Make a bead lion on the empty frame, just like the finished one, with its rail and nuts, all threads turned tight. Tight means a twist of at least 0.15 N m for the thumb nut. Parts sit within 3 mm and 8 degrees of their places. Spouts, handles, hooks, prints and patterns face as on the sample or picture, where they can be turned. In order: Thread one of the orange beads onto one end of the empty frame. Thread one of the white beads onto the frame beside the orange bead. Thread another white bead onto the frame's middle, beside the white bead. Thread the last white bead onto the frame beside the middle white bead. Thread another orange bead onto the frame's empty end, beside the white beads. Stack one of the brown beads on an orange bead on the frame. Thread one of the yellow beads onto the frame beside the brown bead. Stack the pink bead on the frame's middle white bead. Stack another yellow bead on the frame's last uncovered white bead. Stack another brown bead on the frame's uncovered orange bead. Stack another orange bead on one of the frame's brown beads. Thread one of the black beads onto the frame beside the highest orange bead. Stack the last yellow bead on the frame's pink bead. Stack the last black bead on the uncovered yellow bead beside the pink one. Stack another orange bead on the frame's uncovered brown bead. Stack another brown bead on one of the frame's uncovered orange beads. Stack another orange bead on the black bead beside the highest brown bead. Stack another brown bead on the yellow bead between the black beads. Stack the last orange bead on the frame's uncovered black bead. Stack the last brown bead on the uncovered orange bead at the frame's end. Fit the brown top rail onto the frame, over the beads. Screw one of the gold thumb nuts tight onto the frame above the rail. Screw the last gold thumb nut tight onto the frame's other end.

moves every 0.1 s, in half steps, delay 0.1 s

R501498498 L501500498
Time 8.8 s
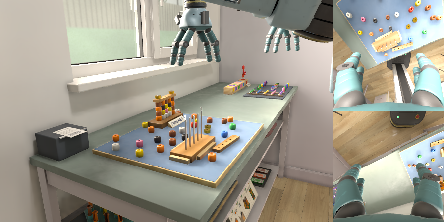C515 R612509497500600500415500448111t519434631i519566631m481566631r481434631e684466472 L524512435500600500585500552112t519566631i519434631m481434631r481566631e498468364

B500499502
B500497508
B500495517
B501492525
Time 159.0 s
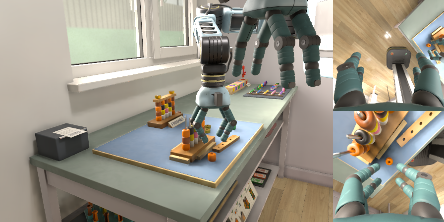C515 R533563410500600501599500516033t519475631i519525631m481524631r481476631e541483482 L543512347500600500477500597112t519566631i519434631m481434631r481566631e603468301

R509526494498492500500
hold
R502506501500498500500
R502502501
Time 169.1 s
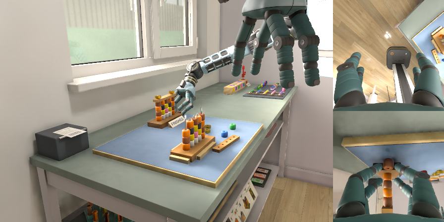C515 R513573524459570442581500442022t519481631i519519631m481519631r481480631e604504538 L542512348500600500477500597112t519566631i519434631m481434631r481566631e602468301

Rr500504500
Rt500502499i500497499m500498499r500501499
Rt500505498i500492497m500495498r500505498
Ri500491497m500494498r500506498
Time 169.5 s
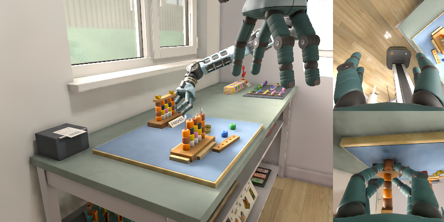C515 R513573524458570442581500442018t519483631i519517631m481515630r481483630e605504538 L543512348500600500476500597112t519566631i519434631m481434631r481566631e602468301

R502494501t500506498i500491497m500494498r500506498
R508488506r500504499
R514480513
R519472520
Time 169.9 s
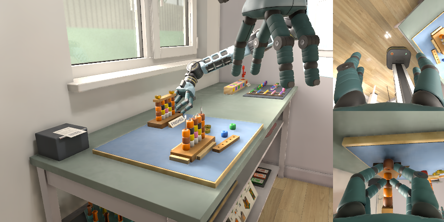C515 R514571525458570442581500442017t519483631i519517631m481510629r481489628e606504539 L542512348500600500476500597112t519566631i519434631m481434631r481566631e602468301

R517460520
R513448511
R506426500
R502400491
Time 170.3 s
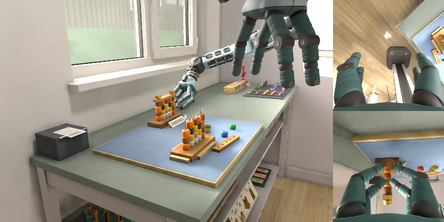C515 R516563527458570442581500442017t519483631i519517631m481510628r481489628e610502539 L543512348500600500476500597112t519566631i519434631m481434631r481566631e602468301

R502382483
R501374471e521492501
R502384448498498500500
R499402422
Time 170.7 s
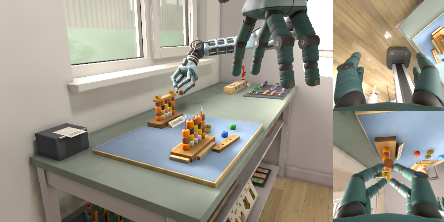C515 R516543523458570442581500442017t519483631i519517631m481510628r481489628e614500539 L543512348500600500476500597112t519566631i519434631m481434631r481566631e602468301

R499432395
R499464379498496500500e500498500
R498486369
R499498364
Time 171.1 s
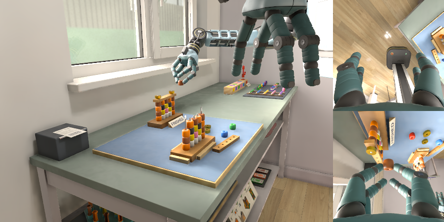C515 R516535504459570442582500443017t519483631i519517631m481510628r481489628e615499539 L543512348500600500476500597112t519566631i519434631m481434631r481566631e602468301

R499502364
R499502364498496500500e464484505
R499502364e449484502
R499502362e441482502
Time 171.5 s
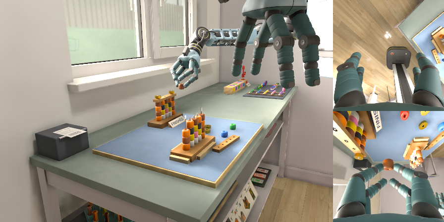C515 R515536482460570441583500444017t519484631i519517631m481510628r481489628e609497540 L543512348500600500477500597112t519566631i519434631m481434631r481566631e602468301

R499502362499498502500
R501502364499496502500
R501502364
R501502364
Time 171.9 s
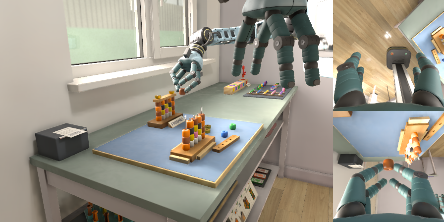C515 R515536462460570440583500445017t519484631i519517631m481510628r481489628e600493540 L543512348500600500477500597112t519566631i519434631m481434631r481566631e602468301

R499502362498498500500
R499502362
R498502369498496500500e383464445
R501502378
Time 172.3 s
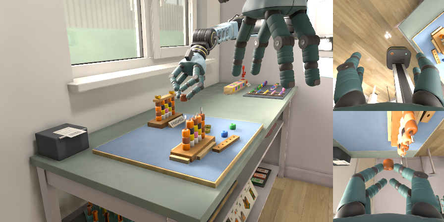C515 R514537436461569439584500446017t519484631i519517631m481510628r481489628e577486533 L542512347500600500477500597112t519566631i519434631m481434631r481566631e602468301

R500504401
R502506423
R502506450
R501508471
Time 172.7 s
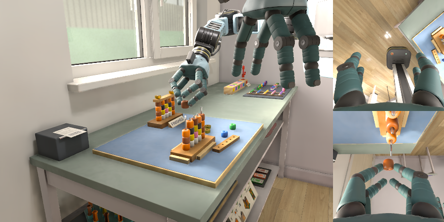C515 R514538421462569439585500447017t519484631i519517631m481510628r481489628e565483524 L543512347500600500477500597112t519566631i519434631m481434631r481566631e603468301

R501506487
R501504496
hold
hold
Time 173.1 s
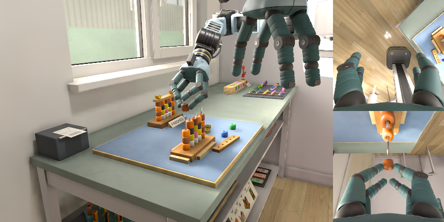C515 R514539420462569439585500447017t519484631i519517631m481510628r481489628e563483523 L543512347500600500477500597112t519566631i519434631m481434631r481566631e603468301

hold
hold
R502500501
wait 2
R502510501
R502518500502498500500
R502526500
